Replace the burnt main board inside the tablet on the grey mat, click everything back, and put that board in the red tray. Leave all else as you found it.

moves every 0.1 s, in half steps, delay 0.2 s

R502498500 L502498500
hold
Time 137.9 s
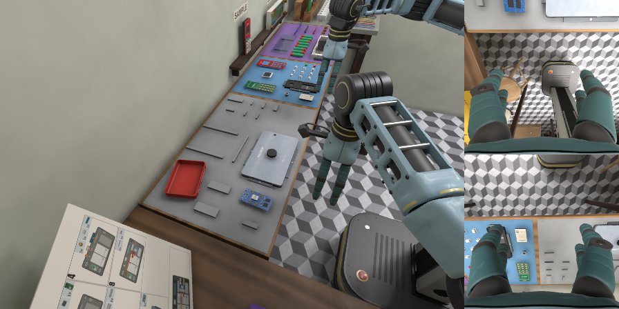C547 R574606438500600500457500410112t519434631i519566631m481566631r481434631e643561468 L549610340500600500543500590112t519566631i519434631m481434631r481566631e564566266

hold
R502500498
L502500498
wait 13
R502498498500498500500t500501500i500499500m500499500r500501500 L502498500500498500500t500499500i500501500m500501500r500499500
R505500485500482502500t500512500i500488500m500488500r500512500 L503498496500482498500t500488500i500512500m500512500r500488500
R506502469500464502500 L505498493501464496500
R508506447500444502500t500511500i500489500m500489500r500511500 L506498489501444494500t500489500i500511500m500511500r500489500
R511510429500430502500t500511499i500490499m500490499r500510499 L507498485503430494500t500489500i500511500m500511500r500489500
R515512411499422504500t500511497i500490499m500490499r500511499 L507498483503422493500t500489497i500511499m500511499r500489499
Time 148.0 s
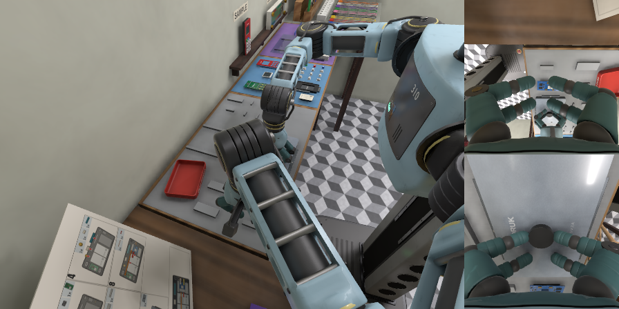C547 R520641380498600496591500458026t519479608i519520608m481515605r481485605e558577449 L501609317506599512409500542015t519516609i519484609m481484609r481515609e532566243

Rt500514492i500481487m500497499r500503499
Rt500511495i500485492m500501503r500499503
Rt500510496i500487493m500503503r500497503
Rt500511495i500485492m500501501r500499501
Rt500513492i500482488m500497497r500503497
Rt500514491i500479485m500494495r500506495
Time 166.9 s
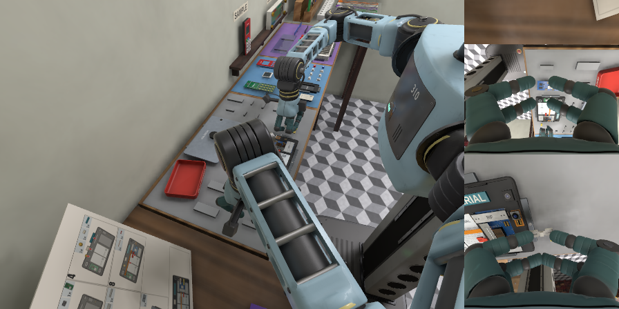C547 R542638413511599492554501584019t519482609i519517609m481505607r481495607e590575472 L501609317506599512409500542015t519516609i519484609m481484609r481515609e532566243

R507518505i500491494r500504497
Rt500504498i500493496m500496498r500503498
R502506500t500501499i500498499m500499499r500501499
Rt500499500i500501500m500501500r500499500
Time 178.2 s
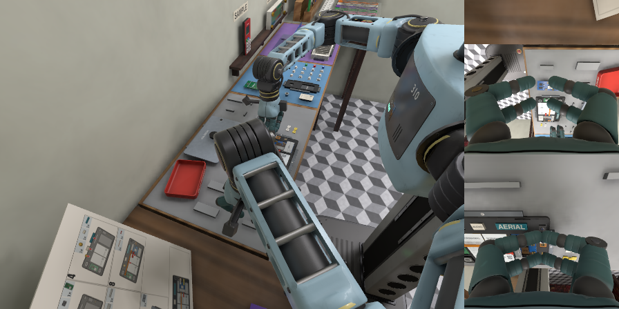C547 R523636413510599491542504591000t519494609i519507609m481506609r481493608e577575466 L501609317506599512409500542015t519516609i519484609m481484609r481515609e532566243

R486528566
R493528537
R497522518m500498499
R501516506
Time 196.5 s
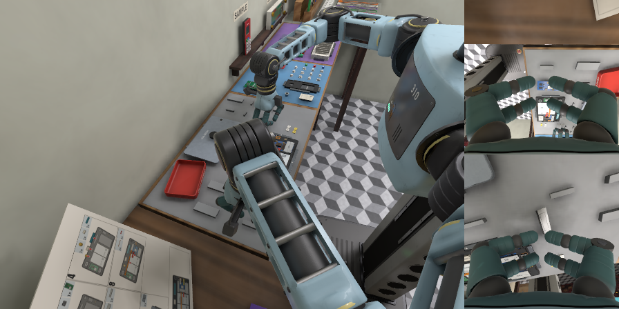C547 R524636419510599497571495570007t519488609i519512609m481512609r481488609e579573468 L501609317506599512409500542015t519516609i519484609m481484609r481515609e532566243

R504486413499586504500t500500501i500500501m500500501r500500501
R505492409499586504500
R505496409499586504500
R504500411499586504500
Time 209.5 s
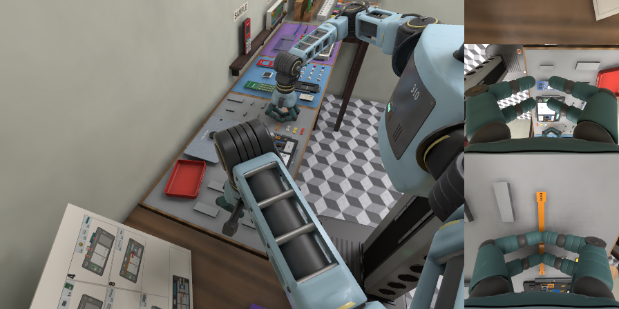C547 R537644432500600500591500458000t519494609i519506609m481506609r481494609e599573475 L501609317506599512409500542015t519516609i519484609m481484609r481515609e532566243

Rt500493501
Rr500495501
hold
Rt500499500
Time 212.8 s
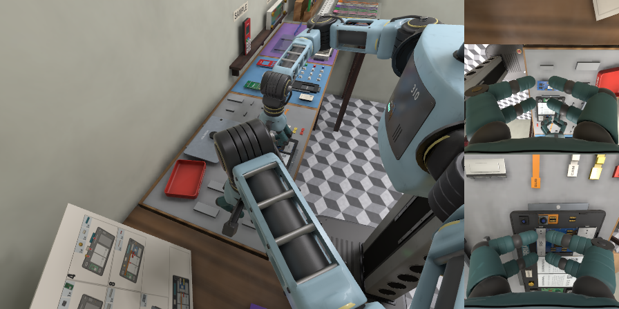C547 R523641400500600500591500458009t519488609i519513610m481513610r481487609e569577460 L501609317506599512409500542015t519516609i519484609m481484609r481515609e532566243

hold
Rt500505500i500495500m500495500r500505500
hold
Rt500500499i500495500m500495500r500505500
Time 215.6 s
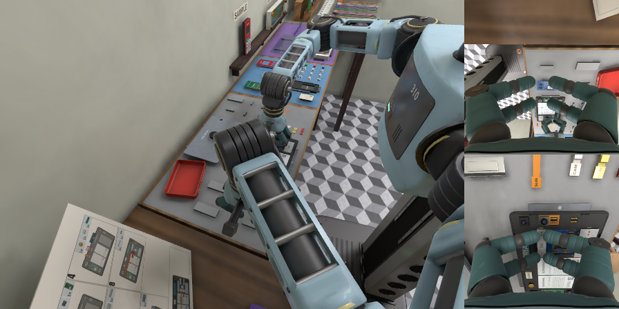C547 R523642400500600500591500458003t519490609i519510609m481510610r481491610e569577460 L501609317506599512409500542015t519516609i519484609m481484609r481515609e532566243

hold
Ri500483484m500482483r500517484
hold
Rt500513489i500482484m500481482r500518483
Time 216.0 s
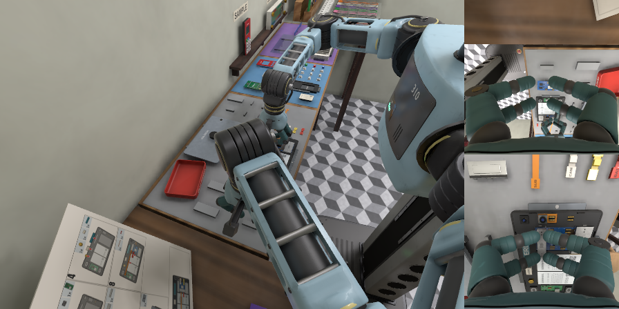C547 R523640400499600500591500458003t519491609i519510610m481510610r481491609e569576461 L501609317506599512409500542015t519516609i519484609m481484609r481515609e532566243

R504498503t500513488i500481483
R514490515t500512490i500483486m500483484r500517485
R526484533t500510492i500486489m500486487r500514488
R547480562t500508494i500488491m500487489r500512491
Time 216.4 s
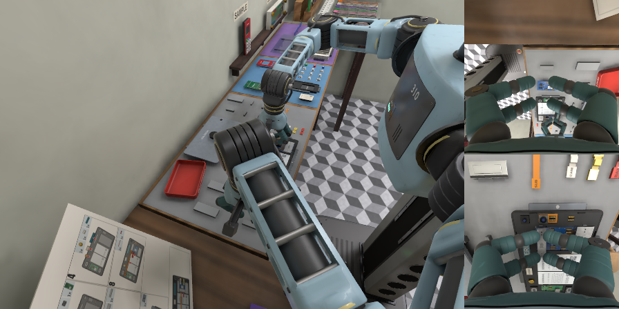C547 R523640400499600500591500458003t519491609i519510610m481510610r481491609e570576461 L501609317506599512409500542015t519516609i519484609m481484609r481515609e532566243

R565484585t500507495i500489492m500488491r500510493
R580490604t500506496i500490492m500489491r500508494
R587498614i500491493m500490491r500508495
R589506614t500505497m500491492r500507496
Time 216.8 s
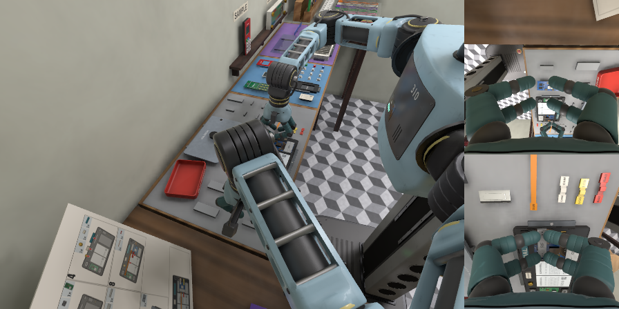C547 R530637409499600499591501458003t519491608i519510610m481510610r481491609e582574469 L501609317506599513409500542015t519516609i519484609m481484609r481515609e532566243

R586514608i500492494r500506496
R571524589
R555530567
R533528541t500504497m500492493r500506497
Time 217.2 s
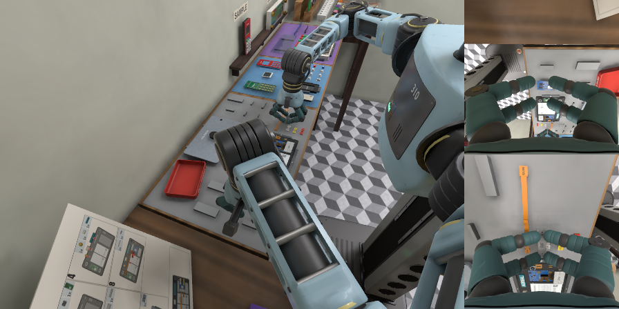C547 R543638427499600499591501458003t519491608i519510610m481510610r481491609e605572476 L501609317506599513409500542015t519516609i519484609m481484609r481515609e532566243

R516522521r500505497
R507516507i500493494
R504510503t500503498i500494496m500494495r500504498
R502506500t500501499i500498498m500498498r500501499
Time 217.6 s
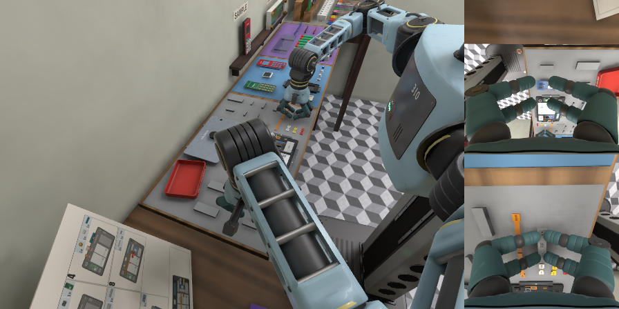C547 R548642434499600499591500458003t519491608i519510610m481510610r481491609e611572476 L501609317506599512409500542015t519516609i519484609m481484609r481515609e532566243

Rt500499500i500501500m500501500r500499500
Rt500497500i500504500m500504500r500497500
Rt500495500i500505501m500505501r500495500
Rt500496500r500496500
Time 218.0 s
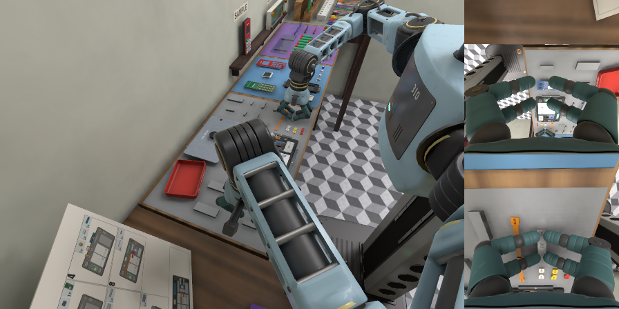C547 R549643434500600500591500458004t519490608i519510610m481510610r481490609e611572476 L501609317506599512409500542015t519516609i519484609m481484609r481515609e532566243

Ri500503500m500503500
Ri500501499m500501499
hold
hold
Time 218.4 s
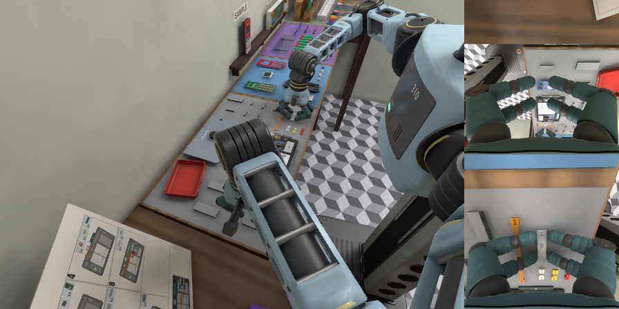C547 R549643434500600500591500458013t519486609i519515609m481515610r481486609e611572476 L501609317506599512409500542015t519516609i519484609m481484609r481515609e532566243

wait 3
R500498498t500500501
hold
hold
R502500498
hold
hold
R502492500
R500482498t500496500i500503500m500503500r500496500
R497468485
R492460466
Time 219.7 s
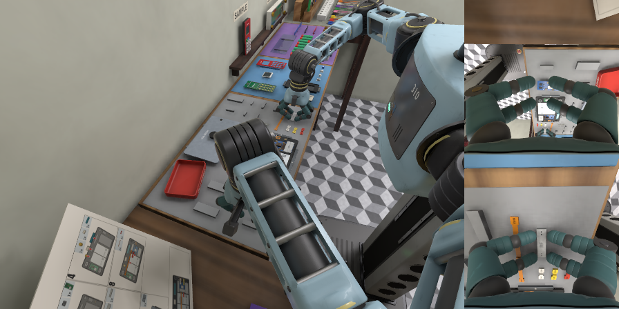C547 R549643434499600500591500458013t519486609i519515609m481515610r481486609e611572476 L501609317506599512409500542015t519516609i519484609m481484609r481515609e532566243

R484458434e438494495
R475464404e406498489
R468472378e373502474
R465482363
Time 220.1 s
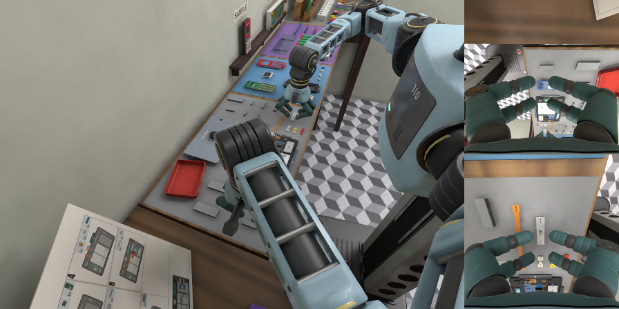C547 R547637428499600500591500458019t519482610i519518609m481518610r481482609e603571476 L501609317506599512409500542015t519516609i519484609m481484609r481515609e532566243

R465494359
R466502365500500500500
R473514385
R480520413
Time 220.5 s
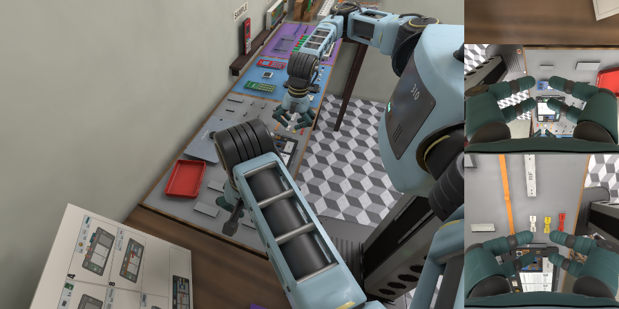C547 R541635407500600500591500458020t519482610i519518609m481518610r481482609e581573469 L501609317506599512409500542015t519516609i519484609m481484609r481515609e532566243

R488518445
hold
hold
hold
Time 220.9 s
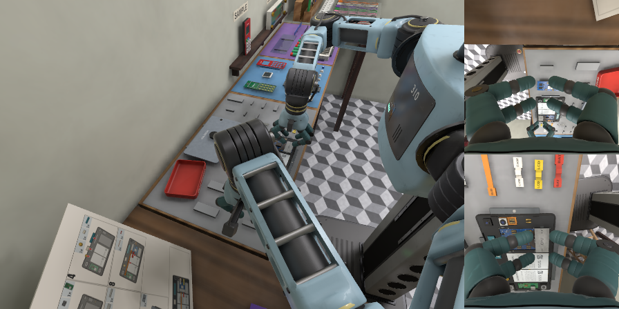C547 R537637393500600501591500458020t519482610i519518609m481518610r481482609e570576462 L501609317506599512409500542015t519516609i519484609m481484609r481515609e532566243

hold
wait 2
R502510502
R502518502
R502524502
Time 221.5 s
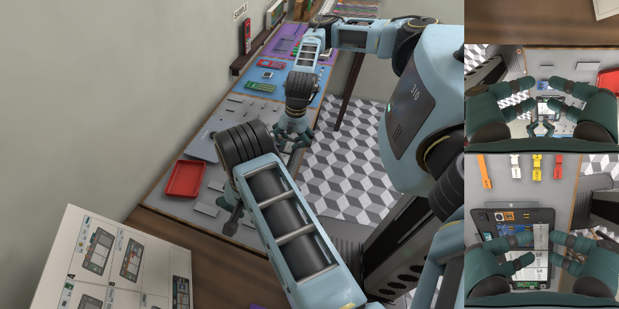C547 R537638393500600500591500458020t519482610i519518609m481518610r481482609e570576461 L501609317506599512409500542015t519516609i519484609m481484609r481515609e532566243

R504522501
R502516500
R502510500
hold
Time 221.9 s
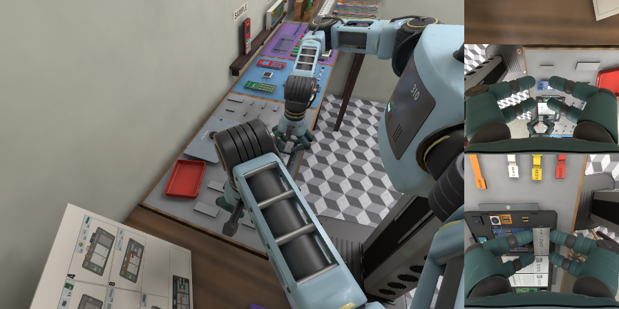C547 R537641393500600500591500458020t519482610i519518609m481518610r481482609e571578461 L501609317506599512409500542015t519516609i519484609m481484609r481515609e532566243

R502502500
hold
Rt500505500i500495500m500494500r500505500
hold
Rt500505500i500495500r500505500
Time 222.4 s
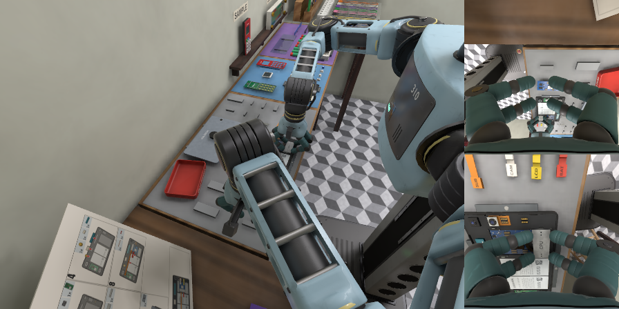C547 R537642393500600500591500458019t519482610i519518609m481518610r481482609e571578461 L501609317506599512409500542015t519516609i519484609m481484609r481515609e532566243

Rt500503497i500496497m500495496r500504497
Rt500503497i500496496r500504496
Rt500505497i500494496m500493496r500507496
Ri500493496r500507496
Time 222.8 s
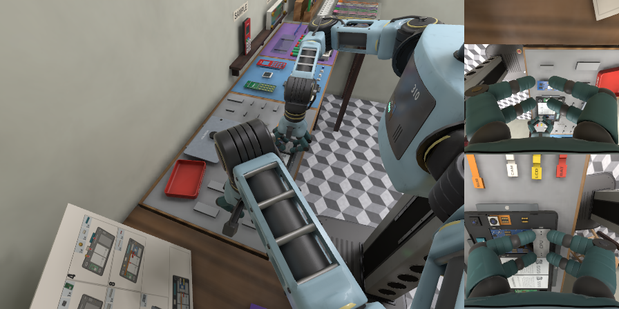C547 R537642393500600500591500458013t519485610i519514609m481514610r481485610e571578461 L501609317506599512409500542015t519516609i519484609m481484609r481515609e532566243

hold
Rt500506496i500492495m500492495r500509495
hold
Rt500507496i500490494m500490494r500510494
hold
R502500500t500508495i500489493m500489493r500511493
hold
Ri500488492m500488493r500512492
Rt500509494i500487491m500487492r500513491
hold
R502498500t500510493i500486490m500486491r500514490
hold
Rt500511493i500485489m500485490r500515489
R502498500500502500500
Rt500511492i500484488m500484489r500516488
Ri500483487m500484488r500517487
Rt500512491i500483486m500483487r500517486
hold
Rt500513490i500482485m500482486r500518485
R502496500
R504490501i500481484m500481485r500519484
R504484501
R504482501t500514489i500480482m500480484r500520482
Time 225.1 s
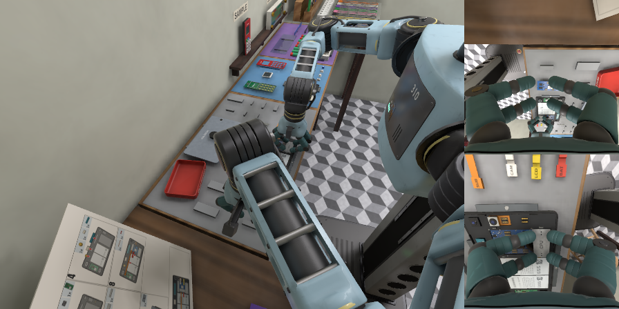C547 R537642393500600500591500457013t519485610i519514610m481514610r481485610e571578461 L501609317506599512409500542015t519516609i519484609m481484609r481515609e532566243

R502490500
Rt500515488i500479481m500479482r500521481
hold
Ri500478479m500478481r500522480
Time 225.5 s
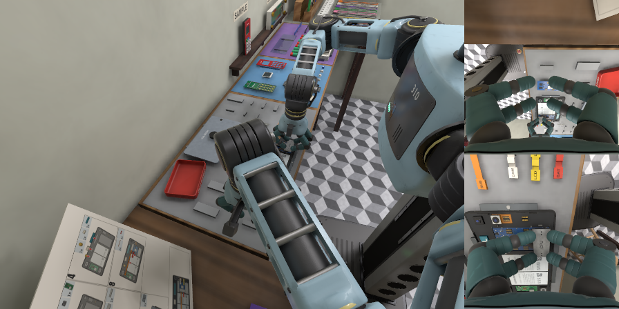C547 R537640393500600500590500457013t519485609i519514610m481514610r481485610e571577462 L501609317506599512409500542015t519516609i519484609m481484609r481515609e532566243

hold
R506496509r500521480 L506500509
R516488525t500513490i500481483m500482485r500518484 L513504527
R529482550t500511493i500484487m500485489r500516488 L522508555
R546482580t500509494i500486489m500487491r500514490 L532512581
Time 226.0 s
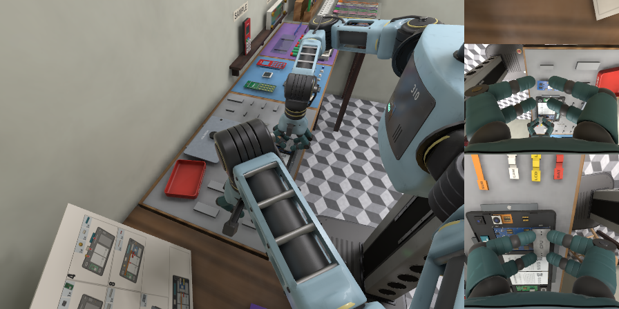C547 R538639394500600500590500457013t519485609i519514610m481514610r481485610e572577462 L502610318506599512409500542015t519516609i519484609m481484609r481515609e531566243

R560488603500498500500i500487490m500488492r500512491 L540516603
R567494618t500507495i500488491m500489493r500511492 L545520618
R571502623t500507496i500489492m500490494r500510493 L548524625
R571510621i500490492m500491494 L549526627e433512608
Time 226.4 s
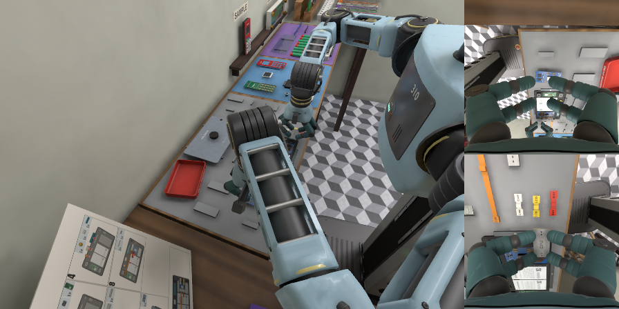C547 R545637408499600500591500458013t519485609i519514610m481514610r481485610e588574472 L507612332506599512409500542015t519516609i519484609m481484609r481515609e522568253

R563518607t500506496i500490493m500491495 L549528627e440512615
R551526587i500491493m500492495r500509494 L549528627e448506616
R536528558t500506497 L549530627e457512622
R518526532 L548530627
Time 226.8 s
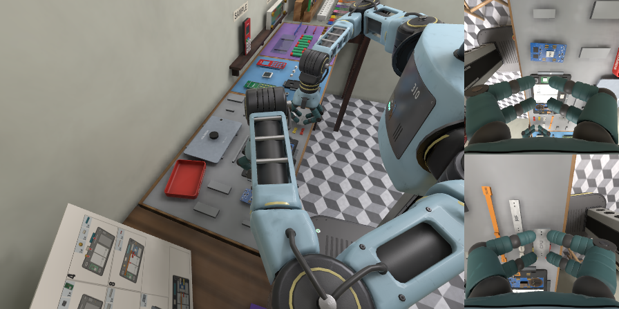C547 R555639426500600499591500458013t519485609i519514610m481514610r481485610e612571476 L514616353506599512409501542015t519516609i519484609m481484609r481515609e512570270

R508518512 L548532627
R502512502t500505497m500492496 L548536625
R502508498t500503498i500495497m500496498r500504497 L548538625
R502504498t500501500i500501500m500500499r500500499 L548542623
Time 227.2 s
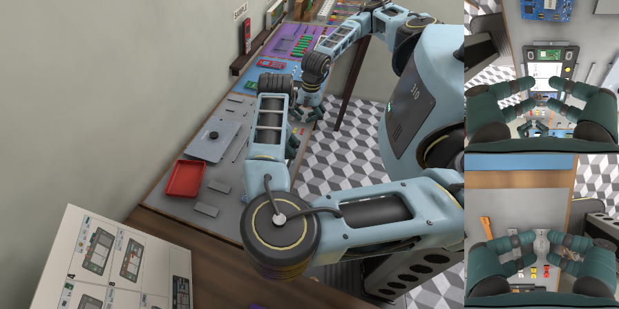C547 R558643430500600500591500458013t519485609i519514610m481514610r481485610e616571476 L521622373506599511409501542015t519516609i519484609m481484609r481516609e507572291

Rt500498500i500502500m500502500r500498500 L545546618
Rt500496500i500504500m500504500r500496500 L543552610
L536554592
L526554568
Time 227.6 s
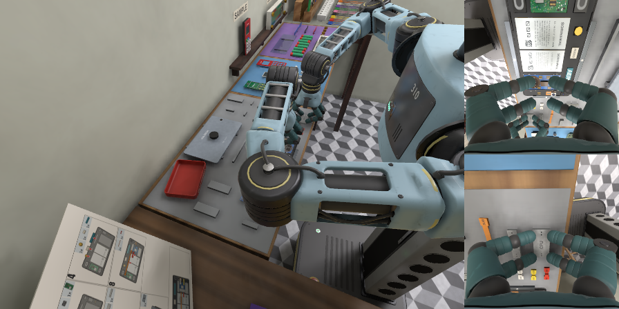C547 R558643430500600500591500458016t519484609i519516610m481516610r481484609e616571476 L528629392506599511410501543015t519516609i519484609m481484609r481516609e509575311

Rm500502500r500499500 L517546542
hold
hold
Rm500500499
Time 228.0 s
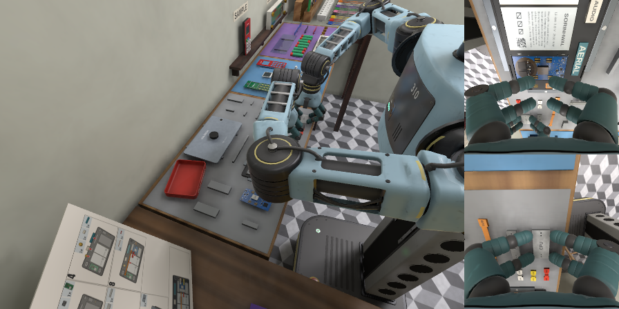C547 R558643430500600500591500458021t519481610i519518610m481519610r481481610e616571476 L532636401506599512409501543015t519516609i519484609m481484609r481516609e513579320

R500498498t500501499m500499499
L500500498
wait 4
R501498496 L501500496
L499500496
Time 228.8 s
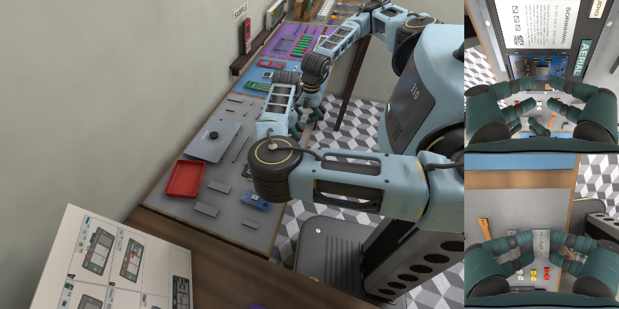C547 R558643430500600500591500458020t519482609i519518610m481518609r481481610e616571476 L532637402506599512409500542015t519516609i519484609m481484609r481516609e513579320

hold
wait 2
L501508496
L501516496
L501522496
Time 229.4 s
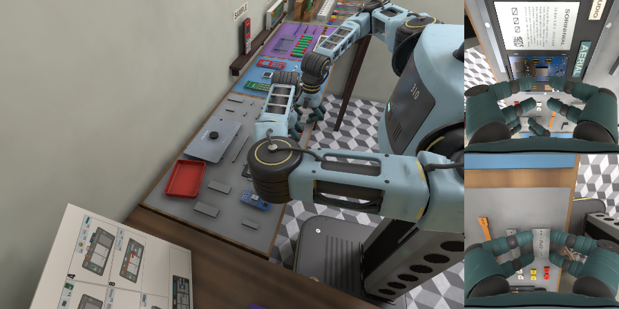C547 R558643430500600500591500458020t519482609i519518610m481518609r481481610e616571476 L532637401506599512409500542015t519516609i519484609m481484609r481516609e513579320

L501520496
L500514498
L500510498
hold
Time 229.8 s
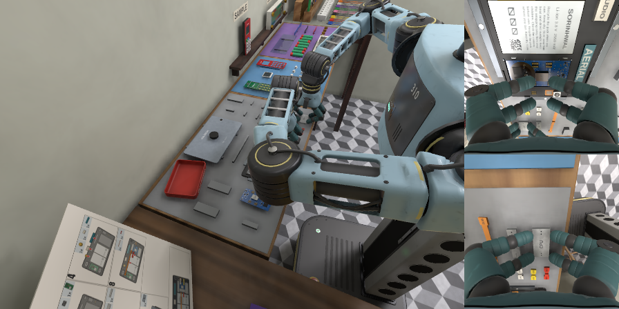C547 R558643430500600500591500458020t519482609i519518610m481518609r481481610e616571476 L531641401506599512409500542015t519516609i519484609m481484609r481516609e513581320

hold
hold
Lt500495500i500505500m500505500r500495500
hold
Lt500495500i500505500m500505500r500495500
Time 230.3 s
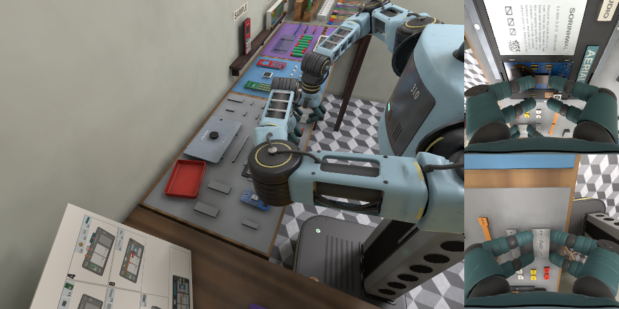C547 R558643430500600500591500458020t519482609i519518610m481518609r481481610e616571476 L531641401506599512409500542015t519516609i519484609m481484609r481515609e513581320

Lt500500499i500500499m500505500r500495500
Li500499500m500505500r500495500
Lm500505500r500495500
L502500498502498500500t500499500i500501500m500500499r500500499
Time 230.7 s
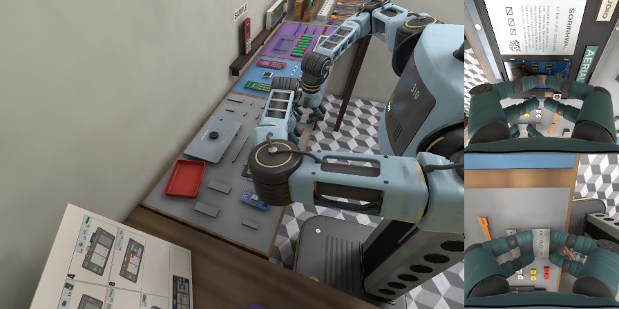C547 R558643430500600500591500458020t519482609i519518610m481518609r481481610e616571476 L531641401506599512409500542008t519512609i519488609m481490609r481509609e513581320

Lt500497499i500503499m500502498r500498498
Li500505498m500503497r500497497
Lt500497498i500505497
Lt500496498i500506497m500504497r500496497
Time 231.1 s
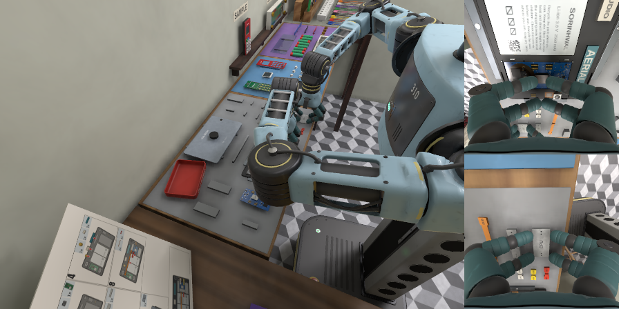C547 R558643430500600500591500458020t519482609i519518610m481518609r481481610e616571476 L531641401506599513409500542008t519512609i519488609m481493608r481507608e513581319

Li500506496
Li500507496m500504497r500496497
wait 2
L500496498
L500490498
R502492498 L500482498
R501482496i500499499r500501499 L501474496
R494470487t500502499i500496498m500497498r500504498 L498466487500490500500
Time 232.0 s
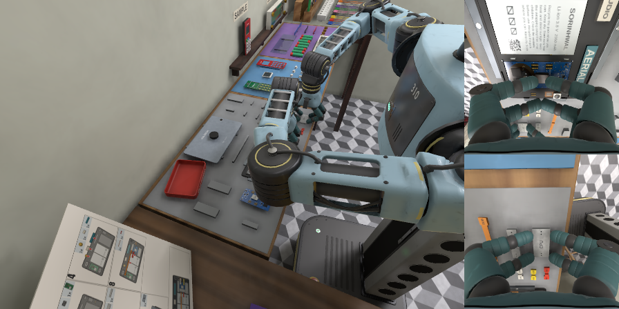C547 R558643430500600500591500458020t519482609i519518610m481518609r481481610e616571476 L531640401506599513409500542007t519512609i519488609m481494607r481506607e513580319

R485462473t500500501i500499500m500499500r500501500 L493462474500478500500
R469460447t500501500i500497499m500497499r500503499e435498502 L481460452500466500500
R455462424498502500500t500499501i500500501m500501501r500500501e399502493 L469462427500458500500
R443466402t500502499i500497499m500498499r500503499e370500486 L458468407500452500500
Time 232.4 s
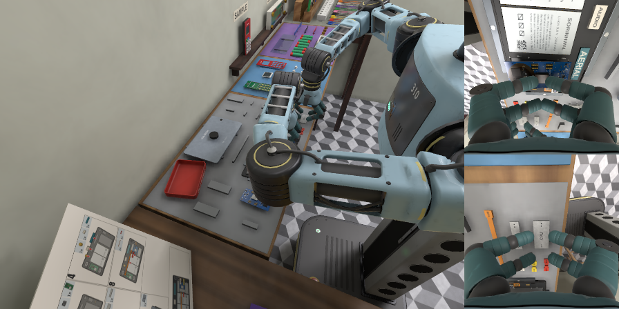C547 R556638427500600500591500458017t519483609i519516609m481517608r481484609e612571477 L530635398504599513406500533007t519512609i519488609m481494607r481506607e511578316

R435472388498502502500t500500501i500500501m500500501r500500501 L451472391500450500500
R433476382498502502500t500501500 L448478385498450500500
R431482379 L449482381498450500500
R431486379496502501500i500501500 L449486381498450500500
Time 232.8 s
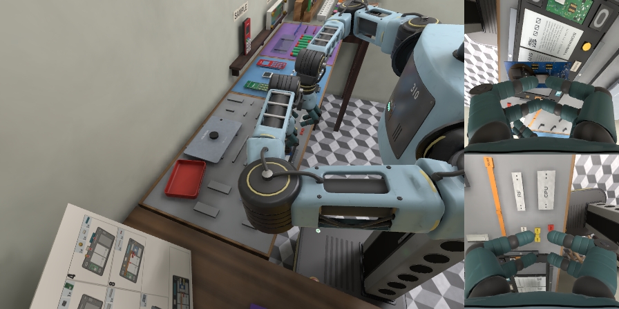C547 R546633411500600499590500457016t519483609i519515609m481516609r481485609e590572473 L523630383500599515400499508007t519512609i519488609m481494607r481506607e508576300

R429488377 L449490381498450500500
R429492377495502503500 L447492380498450500500
R429494377 L449494379498450500500
R429496379497502504500 L449496379498450500500e537488387
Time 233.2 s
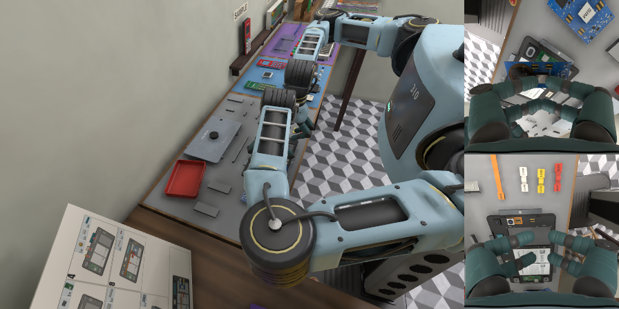C547 R534632392500600498590499456016t519484609i519516609m481516609r481484609e569573461 L515628365497599514402500481007t519512609i519488609m481494607r481506607e509575281

R429498379497502504500 L449498381498450500500e545486388
R429500379497502504500 L447500380500448500500e552484396
R429502379495502503500 L449502383500448500500
R429504381495502503500 L449504383500448500500
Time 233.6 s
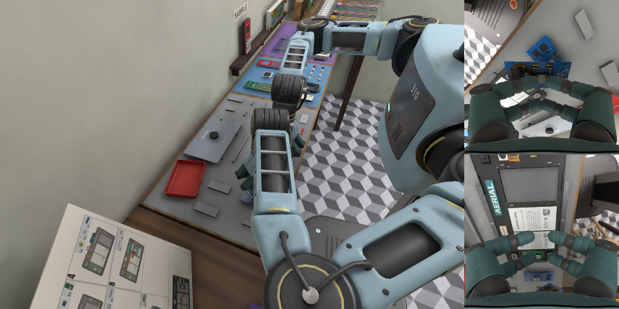C547 R523631373499600497589500455016t519484609i519516609m481516609r481484609e554574444 L506628346493599513411500455007t519512609i519488609m481494607r481506607e516573263

R428506383 L449504383498450500500
R431510388495502503500 L449508383498450500500
R436514395 L450510385498450500500
R447520413497502506500 L453516392498450500500
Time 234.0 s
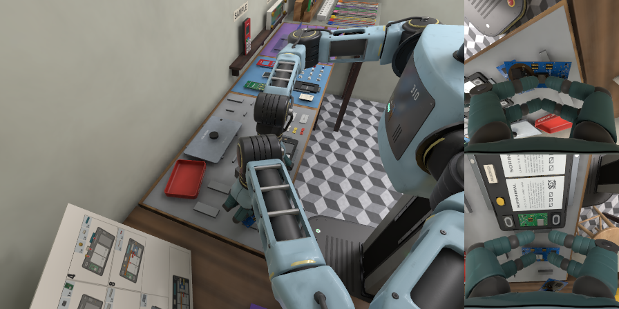C547 R512632354499600496589499454016t519484609i519516609m481516609r481484609e546575425 L497629327491599511427500432007t519512609i519488609m481494607r481506607e526571248

R461522436497502506500 L458518401498450500500
R476518463 L466524420498456502500
L474526442498460502500
L486520465498474502500
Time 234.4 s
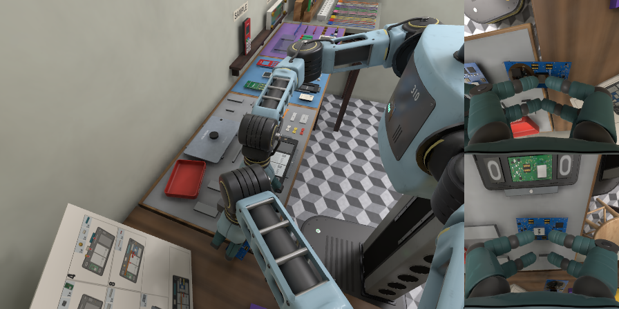C547 R504635341498600495588500453016t519484609i519516609m481516609r481484609e544576411 L490632310488599508448501415007t519512609i519488609m481494607r481506607e535570241

R500502502
hold
hold
hold
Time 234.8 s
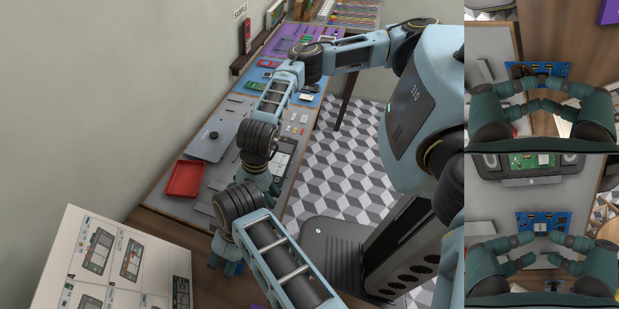C547 R504636341497600494588500453016t519484609i519516609m481516609r481484609e544577410 L488634306487599506458500409007t519512609i519488609m481494607r481506607e537571239

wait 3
R502498502 L502498502
R503498505 L503498505
hold
L503498505
hold
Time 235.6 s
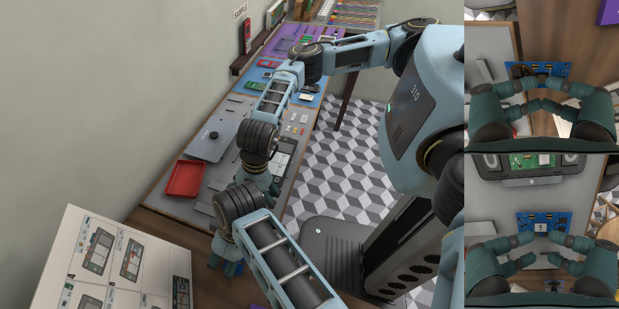C547 R504636341497600494588500453016t519484609i519516609m481516609r481484609e544577410 L488634306487599505458499409007t519512609i519488609m481494607r481506607e536571239

R502500502
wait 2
R502510500
R500518498
R500524498
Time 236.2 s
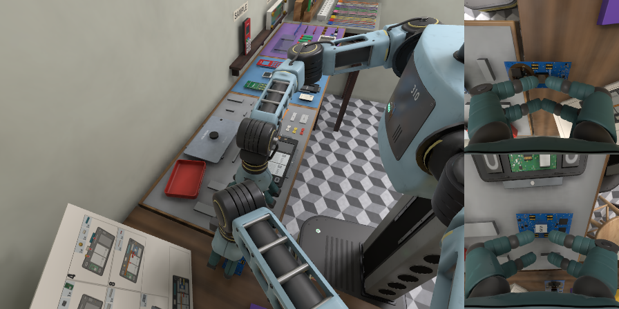C547 R504636341497600494588500453016t519484609i519516609m481516609r481484609e544577410 L488634306487599505458499409007t519512609i519488609m481494607r481506607e536571240

R500520498 Lt500495497
R502516500
R504510501
R504506503
